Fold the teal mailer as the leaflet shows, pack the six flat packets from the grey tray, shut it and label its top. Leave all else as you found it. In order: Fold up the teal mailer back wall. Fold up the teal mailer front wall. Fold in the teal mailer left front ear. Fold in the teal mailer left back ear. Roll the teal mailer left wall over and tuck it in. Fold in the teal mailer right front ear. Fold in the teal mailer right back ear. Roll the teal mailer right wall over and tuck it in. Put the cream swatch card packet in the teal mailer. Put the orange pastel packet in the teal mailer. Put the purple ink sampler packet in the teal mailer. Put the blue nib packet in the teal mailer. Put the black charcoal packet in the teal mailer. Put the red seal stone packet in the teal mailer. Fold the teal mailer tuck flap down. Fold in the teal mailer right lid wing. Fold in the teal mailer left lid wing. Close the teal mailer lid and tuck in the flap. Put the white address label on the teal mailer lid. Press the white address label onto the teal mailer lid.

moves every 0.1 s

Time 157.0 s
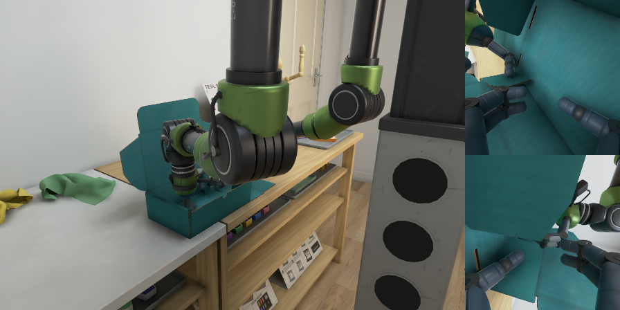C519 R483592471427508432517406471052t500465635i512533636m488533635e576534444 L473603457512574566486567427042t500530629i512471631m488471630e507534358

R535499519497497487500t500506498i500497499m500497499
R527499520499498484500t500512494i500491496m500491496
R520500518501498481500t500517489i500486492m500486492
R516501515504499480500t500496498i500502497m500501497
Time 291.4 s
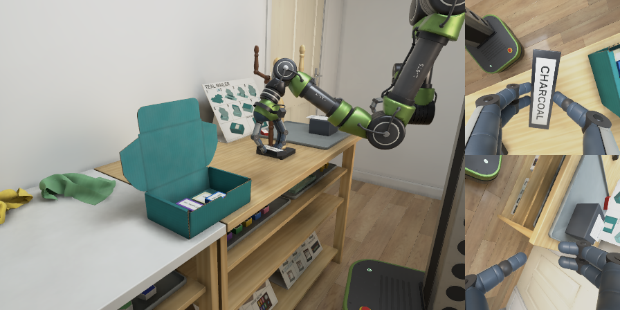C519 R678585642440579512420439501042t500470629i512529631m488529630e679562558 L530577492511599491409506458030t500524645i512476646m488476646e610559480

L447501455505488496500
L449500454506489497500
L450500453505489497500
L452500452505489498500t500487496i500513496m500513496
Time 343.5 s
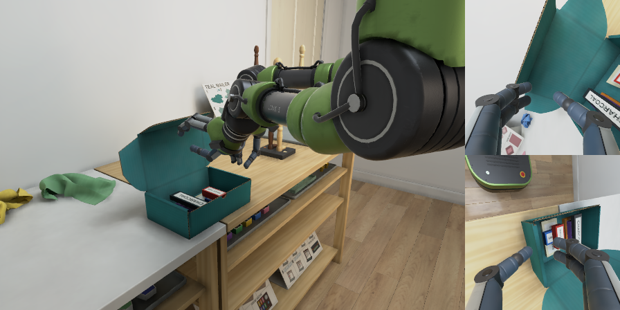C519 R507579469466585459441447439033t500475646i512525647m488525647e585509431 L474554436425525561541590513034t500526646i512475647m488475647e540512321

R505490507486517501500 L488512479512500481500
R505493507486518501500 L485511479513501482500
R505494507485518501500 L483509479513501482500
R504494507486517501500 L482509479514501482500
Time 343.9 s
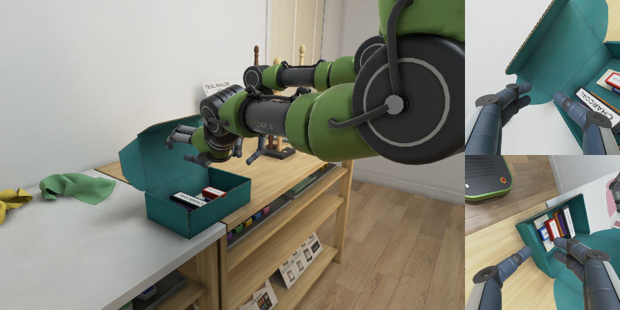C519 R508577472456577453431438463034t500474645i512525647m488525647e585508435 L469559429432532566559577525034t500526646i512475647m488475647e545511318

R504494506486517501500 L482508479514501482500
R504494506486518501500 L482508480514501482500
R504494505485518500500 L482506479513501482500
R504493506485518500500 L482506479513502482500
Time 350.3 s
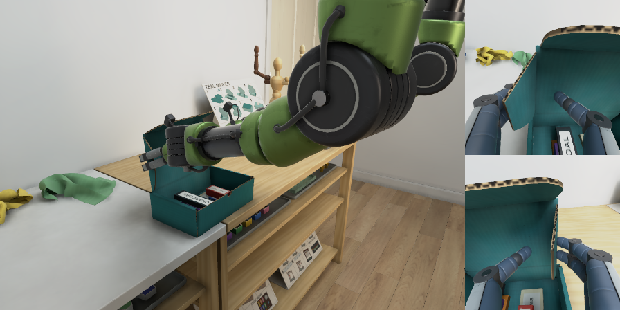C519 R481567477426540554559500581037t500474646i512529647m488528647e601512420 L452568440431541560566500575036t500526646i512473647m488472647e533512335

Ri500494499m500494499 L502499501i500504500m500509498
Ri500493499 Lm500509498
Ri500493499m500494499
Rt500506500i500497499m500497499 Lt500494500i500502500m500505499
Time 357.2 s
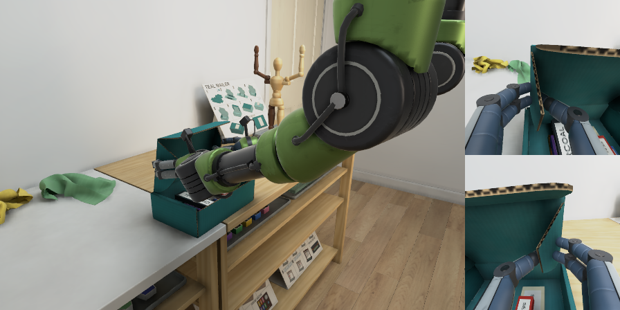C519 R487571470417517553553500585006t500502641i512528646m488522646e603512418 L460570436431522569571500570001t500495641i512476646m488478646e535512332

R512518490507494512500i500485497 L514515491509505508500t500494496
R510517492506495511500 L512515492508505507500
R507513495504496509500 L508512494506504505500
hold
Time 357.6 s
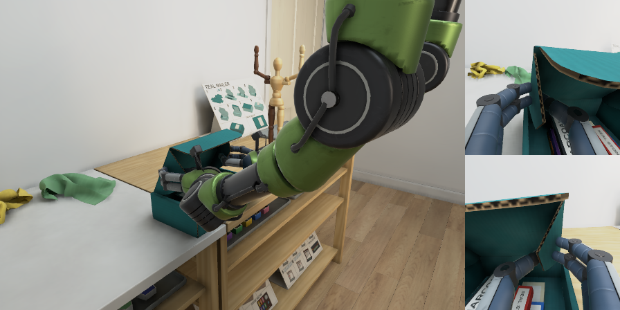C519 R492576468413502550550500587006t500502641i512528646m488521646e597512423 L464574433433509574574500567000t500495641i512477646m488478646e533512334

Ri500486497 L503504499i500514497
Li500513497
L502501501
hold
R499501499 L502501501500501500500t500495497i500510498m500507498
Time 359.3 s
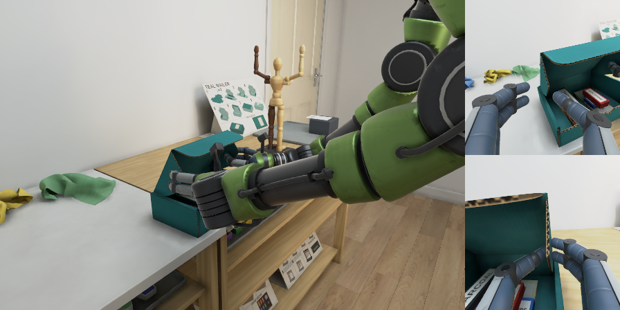C519 R495577471412500548548500588000t500503641i512520646m488520646e596511425 L475569411439520576578527556035t500525645i512473646m488473646e555509317

L489477482479506507500t500501500
L487476486479506507500
L487475490479507507500
L487474494479507507500
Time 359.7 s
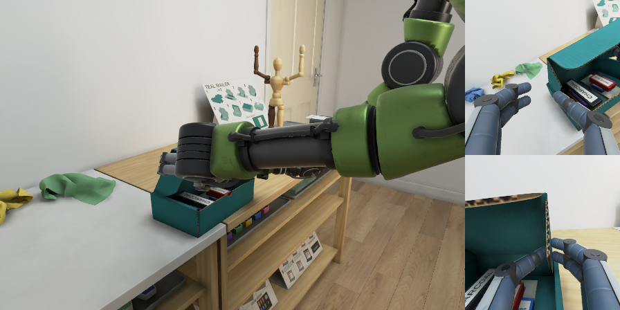C519 R495577471413500548548500587000t500503641i512520646m488520646e596511425 L471561407443534574580545541034t500526645i512474646m488475646e560508317

L487473497480507507500
L487474500481507506500
L491481500486505505500
hold
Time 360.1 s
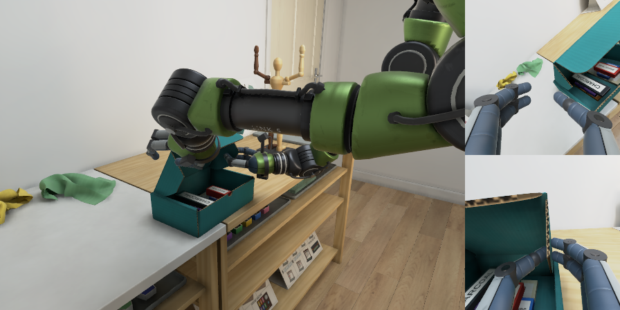C519 R495577471413500548548500587000t500503640i512520646m488520646e596511425 L467554406445545571578557525034t500526645i512474646m488475646e557509318

hold
hold
hold
L504495511494502502500
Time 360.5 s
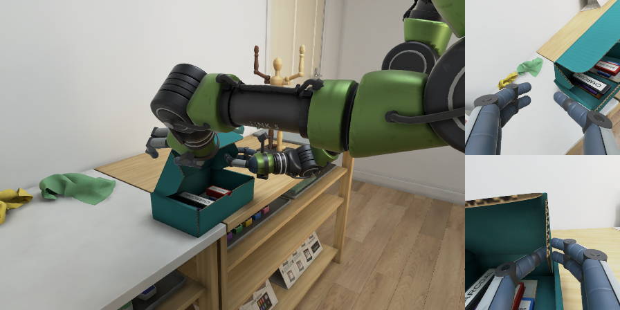C519 R495577471413500548548500587000t500503640i512520646m488520646e596511425 L467553406445546570578558523034t500526645i512474646m488475646e557509318

L509490522487504504500
L512486531481505507500
L513485533479506507500
L513485534479506507500
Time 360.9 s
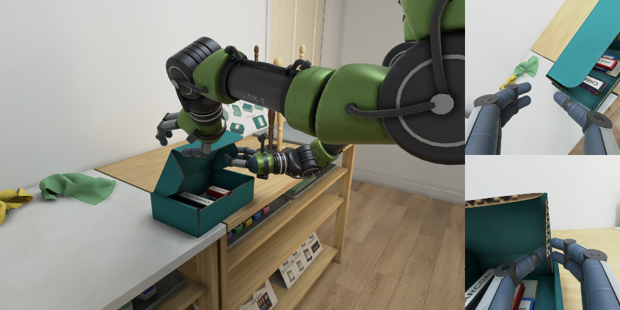C519 R495577471413500548548500587000t500503640i512520646m488520646e596511425 L471550416446556563575566506034t500526645i512474646m488475646e549510318

L514485534479506507500
L515489535479507507500
L516492536479507506500
L516497537479508504500
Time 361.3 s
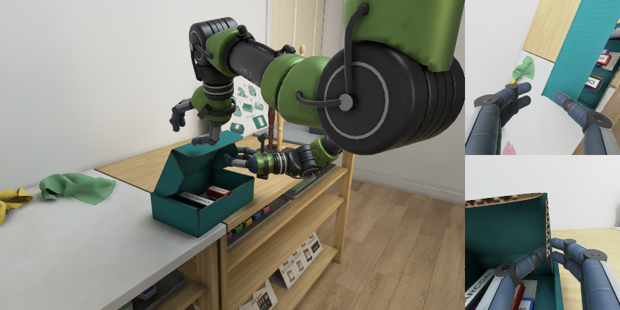C519 R495577471413500548548500587000t500503640i512520646m488520646e596511425 L475547428445566552569571483034t500526645i512474646m488475646e538512327

L517500538479508503500
L518503538479509503500
L517506537480508502500
L511512528483506498500
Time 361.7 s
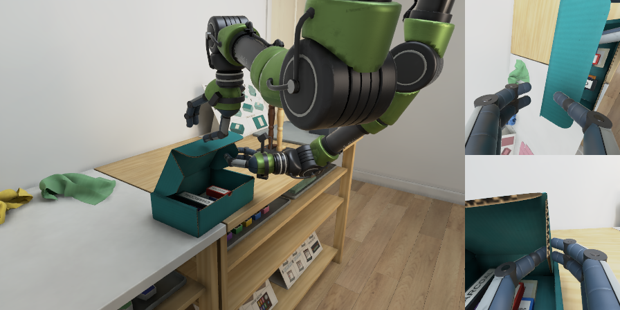C519 R495577471413500548548500587000t500503640i512520646m488520646e596511425 L480548439447574541564567462034t500526645i512474646m488475646e531511345

L504519518487504495500
L499523509491502493500
L497524504494501493500
L497523502496500494500
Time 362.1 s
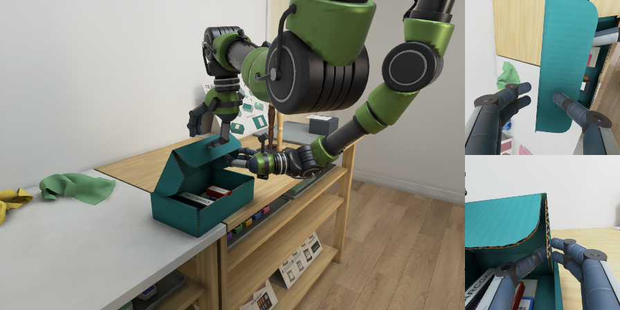C519 R495577471413500548548500587000t500504640i512520645m488520646e596511425 L481555444453582533567557452033t500524645i512474646m488475646e527508355

L498521501497500495500t500502501
L498515500
Lt500503501
hold
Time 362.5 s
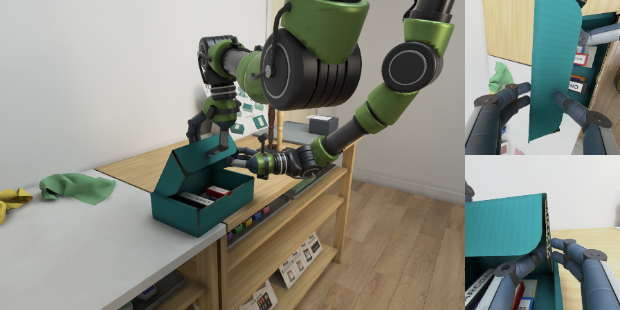C519 R495577471413500548548500587000t500504640i512520645m488520646e596511425 L481561445457585530569553450034t500526645i512474646m488475646e526508357

hold
L500500499i500501500
Ri500496499
R501500499t500503499i500498500m500494499
R502500499t500499500i500499500m500499500
R505500499t500498500i500501500m500501500
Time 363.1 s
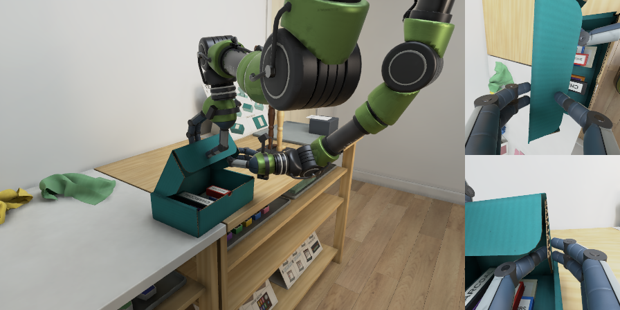C519 R495577471412500548548500588000t500503641i512521646m488520646e596511425 L481561445457585530569553450035t500527646i512474646m488475646e526508357

R508499498t500497500i500503500m500503500
R515499494502497498500t500497500i500504500m500504500
R523498490504492494500t500486502i500509500m500508500
R534498487504489492500t500480503i500506500m500505500 Li500502500
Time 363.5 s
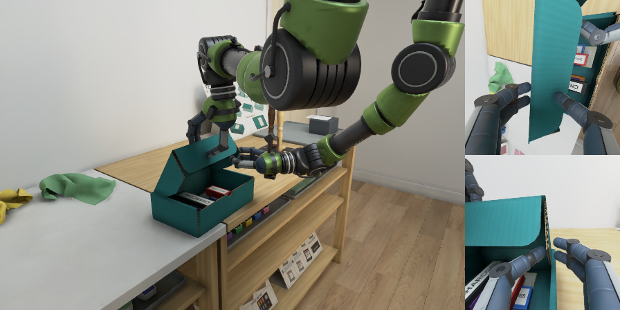C519 R501577469410502544544496590016t500494642i512527646m488526646e600512422 L481561445457585530569552450035t500527646i512475646m488475646e526508357

R544498486503490493500t500481503i500502500m500502500 Lm500501500
R546495491503492492500t500487502i500498500m500497500 Lt500499500i500502501
R540492500505492490500i500495500m500495500
R531488509508491486500t500496501 L502504497501500501500
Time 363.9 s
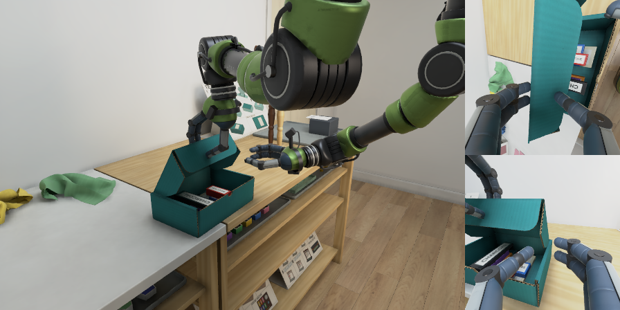C519 R515576467406510534533488594030t500477645i512525646m488524646e609512411 L481561445457585530569553450035t500527646i512475648m488474647e526508357

R524487515510491484500t500498501i500497501 L507511494503500503500
R520487517511491483500 L511518491504500505500i500502499m500502500
R518486518511491483500 L514522489505500506500
R517486518511491482500 L515523488505500507500
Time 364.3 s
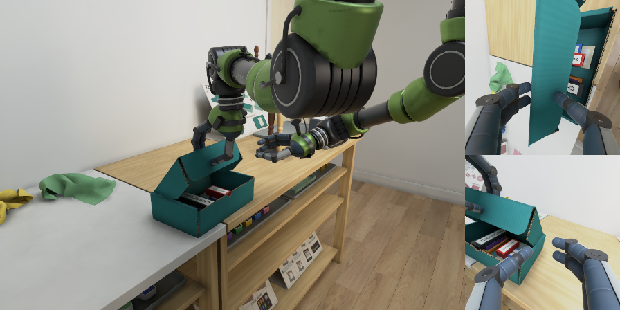C519 R522572472407525525518472594030t500476645i512523647m488523646e610511407 L484566442453581534566558453034t500526646i512475647m488475647e528509352

R517486519511491482500 L514523488505500507500
R514489516509493485500 L512522490504500507500
L509521492504500506500
L507520494504500505500
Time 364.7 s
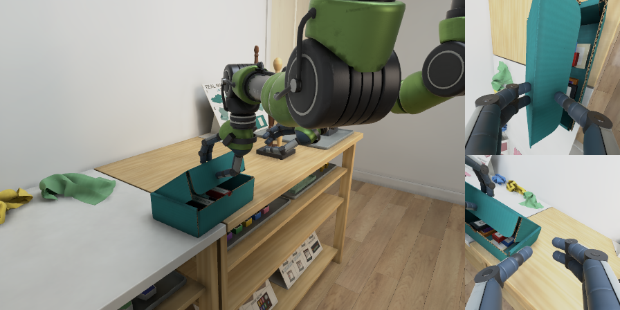C519 R526569477410537521506461592030t500476645i512523647m488523646e610512407 L488573440447576537562565456035t500527646i512475647m488475647e532511345

L506520494504500505500i500502499
L505519495504500505500
L504518495504500505500
L506514494501500501500t500497499m500502500
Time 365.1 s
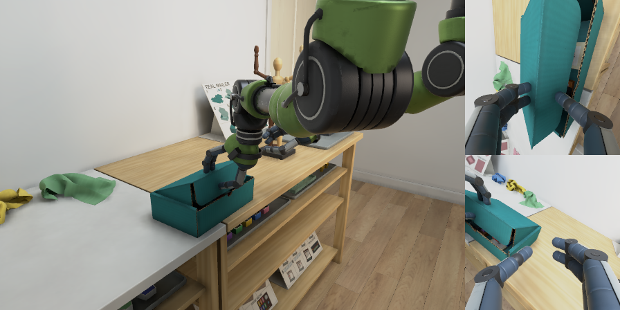C519 R526569477410538521506461592030t500476645i512523647m488523646e610512407 L490579438443571540558570459036t500528646i512475646m488475647e534511341

R501499499 L509508493497500495500
L512503491492500489500
L513501490490500486500t500497499i500502500
R500499499 L512503491490500486500t500499500
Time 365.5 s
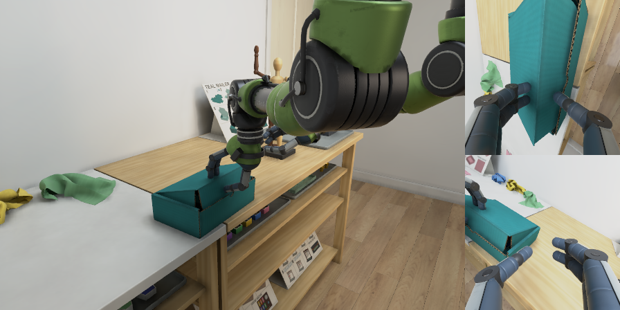C519 R526569477410537521506461592030t500476645i512523647m488523646e610512407 L493581436450579535564561454034t500525645i512474646m488474647e533511343

L509508493491500487500t500501500
L505513495492500488500i500503500m500504499
L503515497492500489500
L503516497492500489500
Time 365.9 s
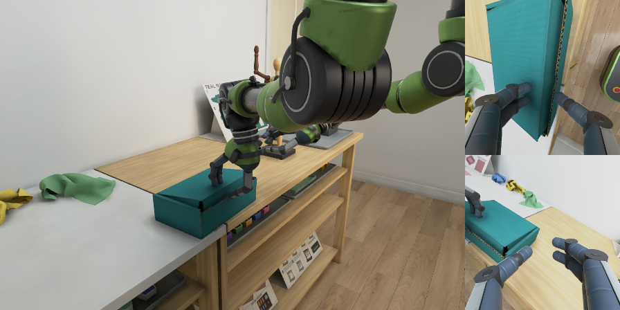C519 R526569477410537521506461592030t500476645i512523647m488523646e610512407 L495585434462588527572547449034t500526645i512475647m488475647e531510348

L502516498492500489500
L502513498494500491500m500503499
L501508498496500494500
hold
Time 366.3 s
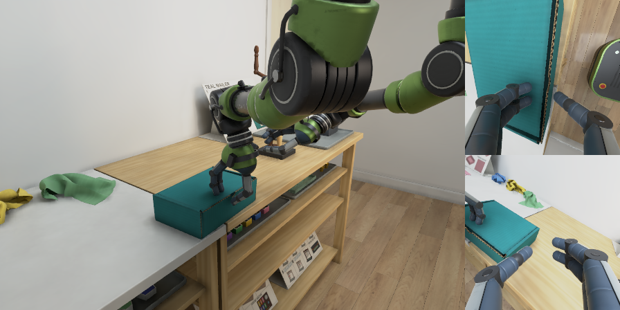C519 R526569477410537521506461592030t500476645i512523647m488523646e610512407 L496589434472594520576535446033t500526645i512475647m488477646e528509354

Li500502499
Lm500501500
Lm500501500
Rt500501500i500499500 L501499499t500497500i500503500m500503500
Rt500504499i500496499m500498500 L501491498t500496499i500503499
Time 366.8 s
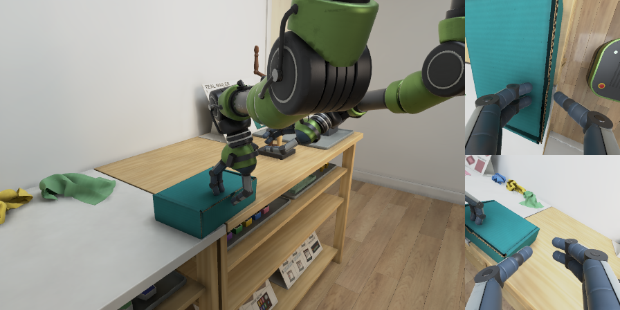C519 R526569477410537521506461592030t500476645i512523647m488523646e610512407 L496589434472594520577534446032t500526645i512476646m488476646e528509354

R500499498501499499500t500501500i500499500m500499500 L503479497t500488497i500509498m500509498
R499500495505495496500 L508462494t500482493i500514495m500514495
R498501491510491492500 L513453488501501501500t500486495i500511497m500512496
R498501488513488490500 L510460475504506503500t500508503i500494502m500494502
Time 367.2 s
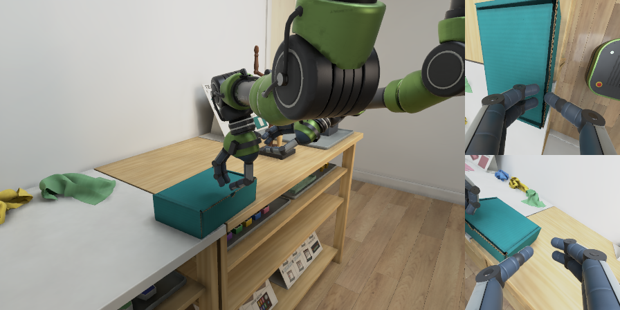C519 R526569476410540519500456590027t500477645i512522647m488522646e610512407 L498579432472594520577534445004t500509640i512489643m488489643e530510350

R498501487515487489500 L505475462507512505500t500514506m500489504
R499501486515487489500 L501486450509516507500
R500501485515487488500 L500489444510518508500
R502500484515487488500 L501489440510518508500i500498501
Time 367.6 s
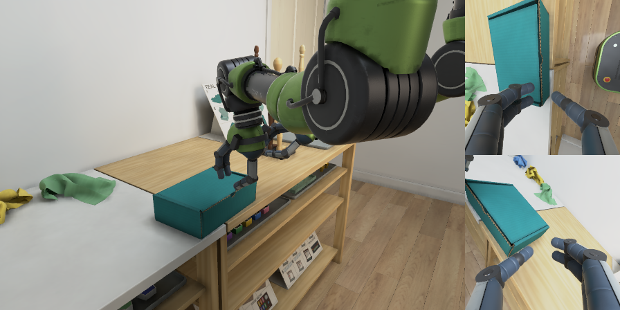C519 R525570472414549513480443580027t500477645i512522647m488522646e612511406 L499572418470590533565544438027t500523646i512479646m488479646e537512330

R503499484515487488500 L502489439510518508500
R505499483515486488500 L503489440510518509500
R507499481515486489500 L503488442511518509500
R509498479515486489500 L503488446510518510500
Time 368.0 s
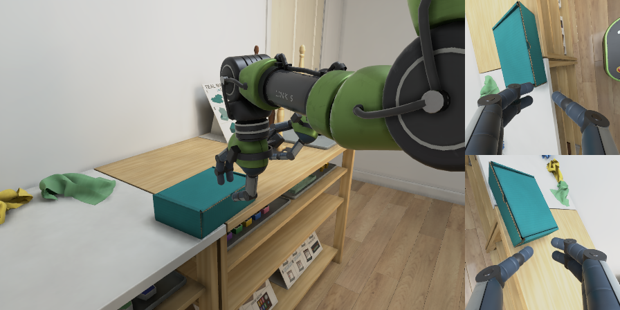C519 R527570466419558509460434564027t500477645i512522647m488522646e615511404 L500568398472582550546557432028t500523646i512478647m488478646e550508307

R511497476516487489500 L503488453509517510500
R513495473516487488500 L503491468506512507500
R516494470516487488500
R519493466515487489500 L501498495
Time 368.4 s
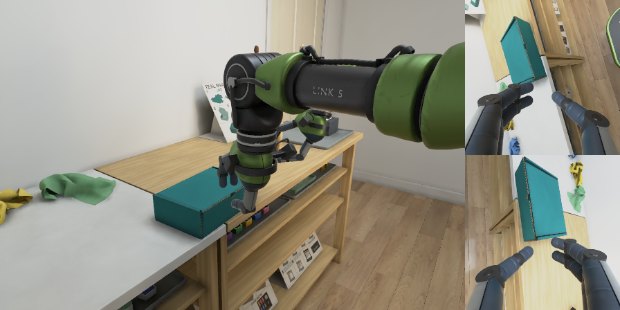C519 R531569457427567509442431543027t500477645i512522647m488522646e623509400 L501565386474575561530566431028t500523646i512478647m488478646e563502297

R522493462515487489500
R527490457516486491500
R529488456516487492500
R523489468511491495500
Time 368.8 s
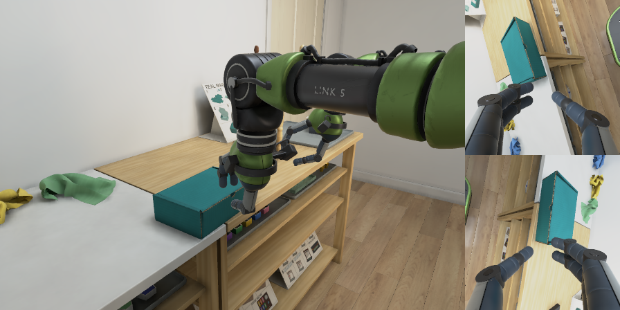C519 R540566443433574511429433520027t500477645i512522647m488522646e639504397 L500565386474575561530566431028t500523646i512478647m488478646e563502297

R512493483506495498500
hold
R500500499
hold
